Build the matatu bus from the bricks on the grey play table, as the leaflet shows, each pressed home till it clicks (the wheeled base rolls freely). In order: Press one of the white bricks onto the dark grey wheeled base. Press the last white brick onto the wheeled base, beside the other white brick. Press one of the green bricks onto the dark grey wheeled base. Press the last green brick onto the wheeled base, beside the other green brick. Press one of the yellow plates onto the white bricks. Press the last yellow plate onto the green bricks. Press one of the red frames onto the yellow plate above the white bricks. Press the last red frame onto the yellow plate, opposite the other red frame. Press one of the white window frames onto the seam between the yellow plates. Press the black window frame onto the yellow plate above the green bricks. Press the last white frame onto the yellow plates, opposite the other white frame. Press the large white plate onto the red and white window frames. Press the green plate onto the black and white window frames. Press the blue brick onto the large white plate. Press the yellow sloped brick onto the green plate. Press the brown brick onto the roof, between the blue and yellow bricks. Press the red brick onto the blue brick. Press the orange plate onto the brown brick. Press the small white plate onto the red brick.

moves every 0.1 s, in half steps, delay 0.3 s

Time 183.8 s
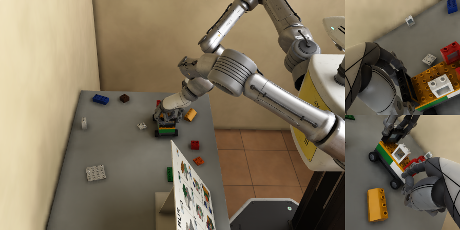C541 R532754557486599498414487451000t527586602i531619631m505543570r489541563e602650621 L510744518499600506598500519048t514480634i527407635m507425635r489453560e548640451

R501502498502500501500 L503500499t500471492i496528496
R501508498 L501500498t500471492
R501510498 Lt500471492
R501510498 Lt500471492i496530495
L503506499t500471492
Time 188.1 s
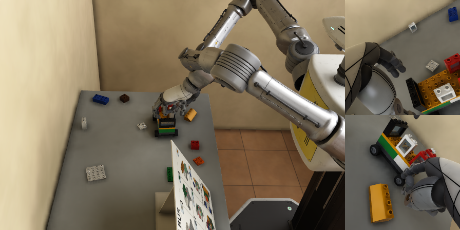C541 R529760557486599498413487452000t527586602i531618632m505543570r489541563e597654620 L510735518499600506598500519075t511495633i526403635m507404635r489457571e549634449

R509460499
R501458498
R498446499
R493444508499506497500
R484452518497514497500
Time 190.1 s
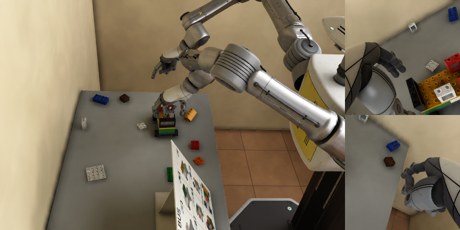C541 R509740584500600500400500510000t527586602i531618631m505543570r489541563e601646619 L510735518499600506598500519075t511495633i526403635m507404635r489457571e549634449

Rt498493509i497500501m501500500
Rt493471526i493498502m501500502r500500501
Rt487441534i490495503m501501504r500501504
Rt484417523i489494502m501503507r500502506
Rt489436509i492495501m501502506r500502506
Rt493458497m500502505r500502504
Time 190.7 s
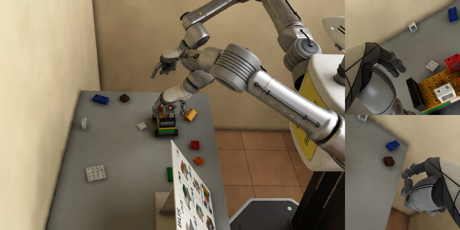C541 R509740585500600500400500510000t525579611i528618632m506543570r489541564e601646619 L510735518499600506598500519075t511495633i526403635m507404635r489457571e549634449

Rm500502504
Rt499492498
hold
hold
hold
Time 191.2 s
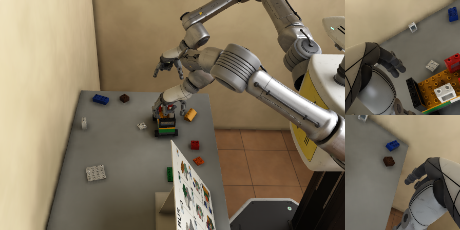C541 R509740585500600500400500510070t509493634i517612634m507546579r489543571e601646619 L510735518499600506598500519075t511495633i526403635m507404635r489457571e549634449

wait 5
L507486492
L516472482
L528450471498500499500
L537434463
L542424459496500499500e525436462
L545420455
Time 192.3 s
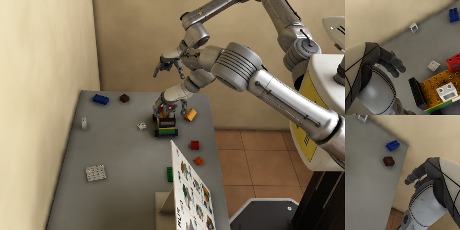C541 R509740585500600500400500510073t509490633i517612634m507547580r489543571e601646619 L512732516499600507598500519075t511495633i526403635m507404635r489457571e550632447

L546418454496500499500
L544418453496500499500
L544418453497500497500
L545418455497500497500
L545422457494500498500e538452453
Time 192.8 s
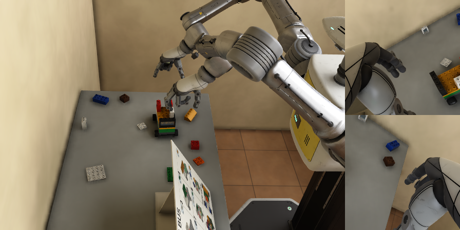C541 R510740585500600500400500510073t509490633i517612634m507547580r489543571e601646619 L522713505498600504598501518075t511495633i526403635m507404635r489457571e557614435

L542428461e536458457
L533444468e526472464
L522464477e515484478
L510482488499500497500
hold
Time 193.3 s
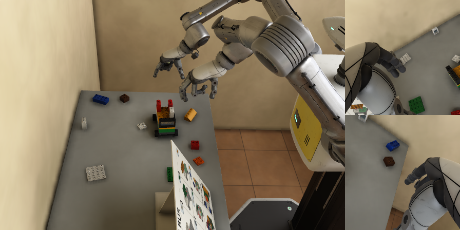C541 R509740585500600500400500510073t509490633i517612634m507547580r489543571e601646619 L533692494499600501598501518075t511495633i526403635m507404635r489457571e567600421

hold
L503498499
R503496497
hold
L503498497
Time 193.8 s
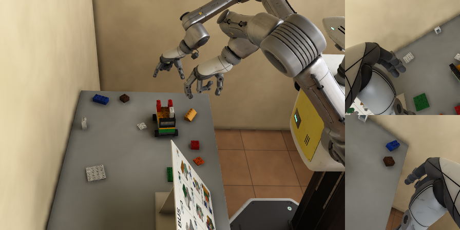C541 R509740585500600500400500510073t509490633i517612634m507547580r489543571e601646619 L536687491500600501598500518075t511495633i526403635m507404635r489457571e569598417

hold
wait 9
R492498491499506502500t501504500i500492501
R480500483499512504500t501507501i499488502
R463502470500518508500t502510500i500486501e442492478 L501498496
R447504461498524512500t502510500i500488500
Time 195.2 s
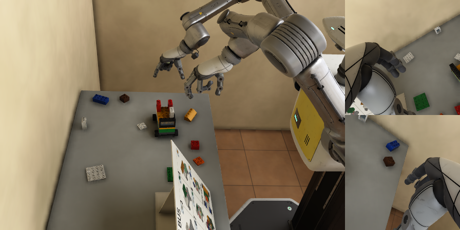C541 R509740584500600500400500510073t509490633i517612634m507547580r489543571e601646619 L536687491500600501598500518075t511495633i526403635m507404635r489457571e569598417

R437502453498530514500t502511500i500489500
R435504453495532515500t502511500i500490500
R436504451495532515500t502511500i500490500
R435504453495532515500t502511500i500496500
R433504452495532515500t501504500i500496500
